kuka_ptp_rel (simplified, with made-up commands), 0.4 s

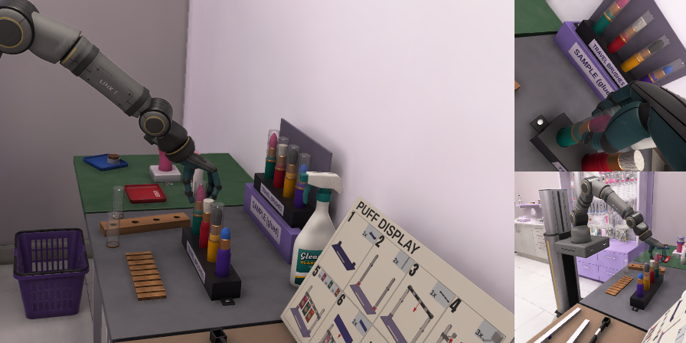R joints 27 40 18 90 5 15 -28, 607 -90 122, 1 -3 -100, 100 10 1, 22, tips 13 22 104, 17 56 105, 3 56 105. Torso joints 519. Base. Camera 254 -1316 623, 35 88 -32, 94 -34 9

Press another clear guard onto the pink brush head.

PTP_REL {A1 0.77, A2 -0.16, A3 0.79, A4 0.30, A5 0.27, A6 -0.36, A7 -0.47}
GRIP(26.4)
SET_thumb({thumb_x -1.2, thumb_y -15.5, thumb_z 3.1})
SET_index({index_x 0.6, index_y 10.6, index_z 2.1})
SET_middle({middle_x -0.5, middle_y 8.5, middle_z 2.1})
